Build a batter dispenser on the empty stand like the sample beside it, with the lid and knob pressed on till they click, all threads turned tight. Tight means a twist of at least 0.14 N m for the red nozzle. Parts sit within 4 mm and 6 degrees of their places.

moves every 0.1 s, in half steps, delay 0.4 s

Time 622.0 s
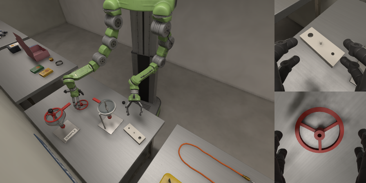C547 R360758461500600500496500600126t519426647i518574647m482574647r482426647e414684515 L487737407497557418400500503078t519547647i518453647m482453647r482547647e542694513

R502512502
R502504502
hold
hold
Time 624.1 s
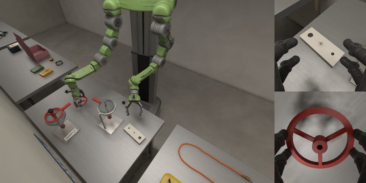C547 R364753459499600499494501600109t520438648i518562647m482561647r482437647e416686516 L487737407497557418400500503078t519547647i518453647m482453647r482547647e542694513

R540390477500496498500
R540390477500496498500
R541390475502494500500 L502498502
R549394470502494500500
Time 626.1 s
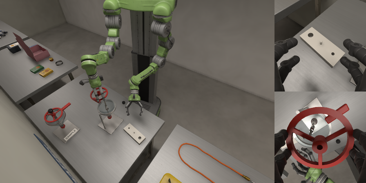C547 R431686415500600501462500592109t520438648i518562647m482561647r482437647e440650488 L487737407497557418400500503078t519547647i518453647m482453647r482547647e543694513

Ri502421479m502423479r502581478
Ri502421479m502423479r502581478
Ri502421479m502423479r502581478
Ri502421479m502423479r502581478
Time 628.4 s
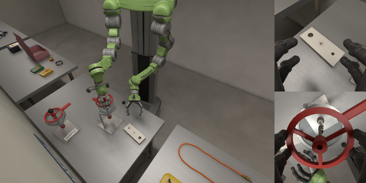C547 R436698411498600498458501591109t520438648i518562647m482561647r482437647e444657487 L487737407497557418400500503078t519547647i518453647m482453647r482547647e543694513

Ri503421479m503422479r503582477
Ri503421479m503422479r503582477
Ri503421479m503422479r503582477
R500500504i503421479m503422479r503582477
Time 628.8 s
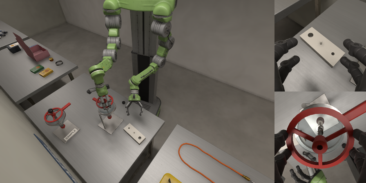C547 R436701412498600498458501591109t520438648i518562647m482561647r482437647e444659487 L487737407497557418400500503078t519547647i518453647m482453647r482547647e543694513

R500510504i503421479m503422479r503582477
R500522502i503421479m503422479r503582477
R500528502i504421479m503422479r503582477
R500526502i504421479m504422479r503582477
R500522504i504421479m504422479r503582477
R500518504i504421479m504422479r503582477
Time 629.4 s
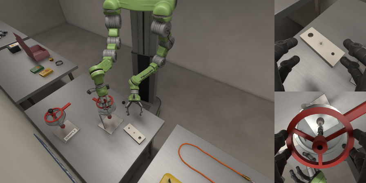C547 R436702412498600498458501591109t520438648i518562647m482561647r482437647e444659487 L487737407497557418400500503078t519547647i518453647m482453647r482547647e543694513

R500516502i504421479m504422479r504582477
R500514502i504421479m504422479r504582477
R500512502i504421479m504422479r504582477
R500514502i504421479m504422479r504582477
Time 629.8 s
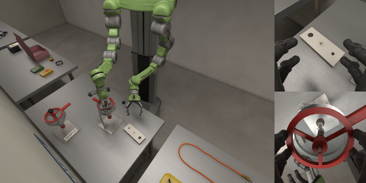C547 R436708412498600498458501591109t520438648i518562647m482561647r482437647e444663488 L487737407497557418400500503078t519547647i518453647m482453647r482547647e543694513

R500522504i504421479m504422479r504582477
R500528504i504421479m504422479r504582477
R498536504t499554494r500579479
R498544504
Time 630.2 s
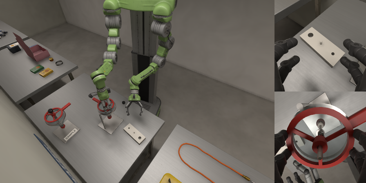C547 R436711412498600498458501591109t520438648i518563647m482561647r482437647e445664488 L487737407497557418400500503078t519547647i518453647m482453647r482547647e543694513

R498550504
R498554504 L498502496500500500500
R499556506
hold
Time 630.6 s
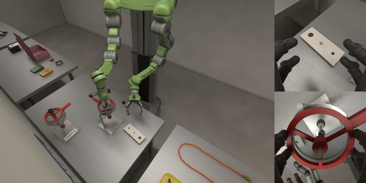C547 R436711411498600497458502591109t520438648i518563647m482561647r482437646e445664488 L487736407497557418400500503078t519547647i518453647m482453647r482547647e542694513

hold
hold
hold
R499534508
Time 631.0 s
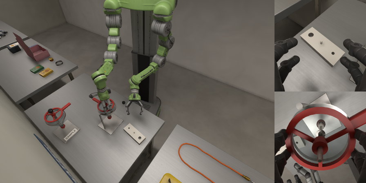C547 R436713411497600496457502590108t521438648i518562647m482560646r482438646e445665488 L487736408497556417400500503078t519547647i518453647m482453647r482547647e542694513

R497522508
R497510508502500498500
R499502510t498542499i500437491m500439491r500562491
R499500508t499514502i500478502m500478502r500522502
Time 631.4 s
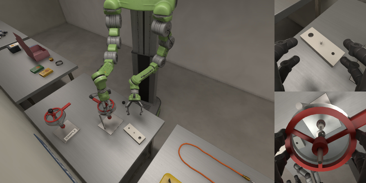C547 R436713411497600497458502591108t522438648i518562647m482561646r482439646e445665487 L487736407497556417400500503078t519547647i518453647m482453647r482547647e542694513

R499500508t500499500i500501500m500501500r500500501
Ri500501500m500501500r500499500
Rt500499500i500502500m500502500 L500498504
Ri500502500m500502500r500500501
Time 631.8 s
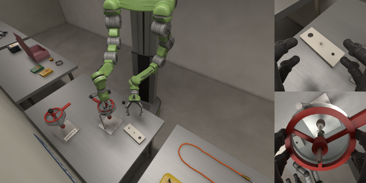C547 R436713411498600497457501590109t522438648i518562647m482560647r482438646e445665488 L487737406497557418400500503078t519547647i518453647m482453647r482547647e542694513

Rt499496500i500505500m500505500r500497500
Rt497490499i500508500m500510500r500491500
Rt496490499m500509500
Rt498496499r500496500
Rt499501500
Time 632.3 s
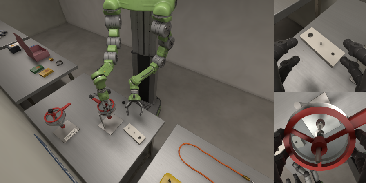C547 R436713411498600498458501591116t522434647i518566646m482563647r482434646e445665489 L487737407497557418400500503078t519547647i518453647m482453647r482547647e543694514

hold
hold
hold
R498462502
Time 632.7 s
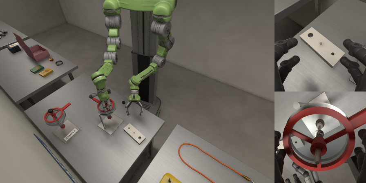C547 R436713412498600498458501591126t519425646i518574646m482574646r482425646e445665489 L487737407497557418400500503078t519547647i518453647m482453647r482547647e543694514

R497426504498498502500
R485400510493496511500
R476398517488494520500
R464398520481490528500
R456404523478488533500
R453408526476488535500
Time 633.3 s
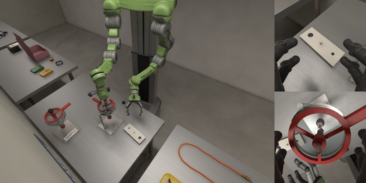C547 R436705411497600497457501590126t519426646i518574646m482574647r482426646e445662488 L487737407497557418400500503078t519547647i518453647m482453647r482547647e543694514

R451410524476488537500
R451412524476488537500
R451414524478488537500
R451414526476488537500
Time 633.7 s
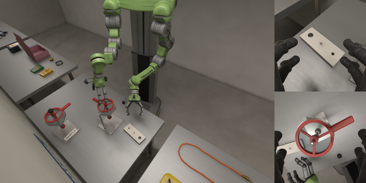C547 R429685415480597484451504587126t519426646i518574646m482574647r482426646e446658494 L487737407497557418400500503078t519547647i518453647m482453647r482547647e543694514

R451414526476488537500
R451414524476488535500
R453416524476488535500
R456424521478488533500
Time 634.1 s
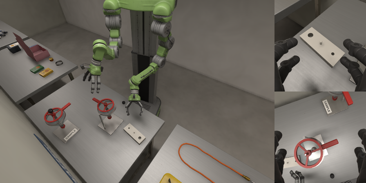C547 R418666419459585466442505581126t519426646i518574646m482574647r482426646e447660502 L487737407497557418400500503078t519547647i518453647m482453647r482547647e543694513

R464436518481490528500
R477462513490496517500
hold
R500498502
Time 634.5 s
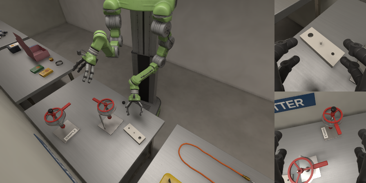C547 R407648423444565448434503575126t519426646i518574646m482574647r482426646e447664508 L487737407497557418400500503078t519547647i518453647m482453647r482547647e543694513

hold
hold
hold
hold
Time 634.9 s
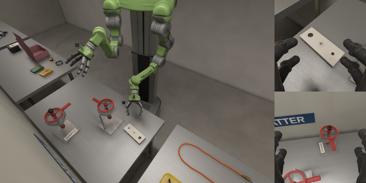C547 R402639425439552441430500572126t519426646i518574646m482574647r482426646e446666511 L487737407497557418400500503078t519547647i518453647m482453647r482547647e542694513

R502500502
hold
hold
hold
B499502497
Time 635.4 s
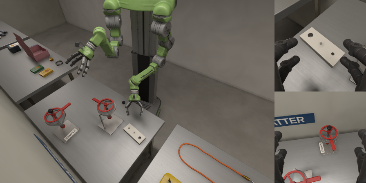C547 R402639425439552441431500572126t519426646i518574646m482574647r482426646e446666511 L487737407497557418400500503078t519547647i518453647m482453647r482547647e543694513

B496507490
B490516479
B485525467
B481533455
B477541445
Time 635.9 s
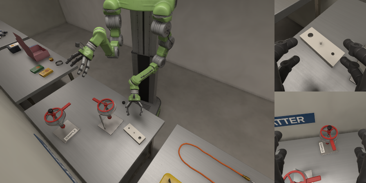C547 R402639425439553441431500572126t519426646i518574646m482574647r482426646e446666511 L487737407497557418400500503078t519547647i518453647m482453647r482547647e543694513

B473547437
B471553430
B470556425
B468559421
